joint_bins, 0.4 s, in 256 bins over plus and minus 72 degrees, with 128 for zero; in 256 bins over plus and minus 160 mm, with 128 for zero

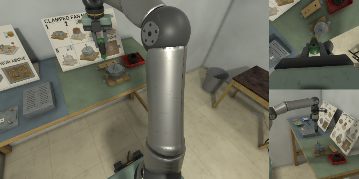R joints 32 25 44 71 -17 90 -146, 568 -29 231, 1 0 -100, -41 -91 -1, 31. Torso joints 329. Base. Camera 1 112 540, 59 -33 -74, -48 -87 0

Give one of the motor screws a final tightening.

121 126 116 128 133 127 183 54 128 128 128 128
